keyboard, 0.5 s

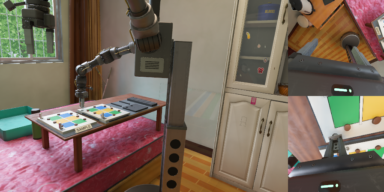R -482 481 1551, 0 100 0, 78 0 -62, 14. L -345 25 688, 0 100 0, 4 0 100, 110. Base. Camera 1337, 1 24 97, 100 -5 0

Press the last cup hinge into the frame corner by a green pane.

R> a1 f18 x14
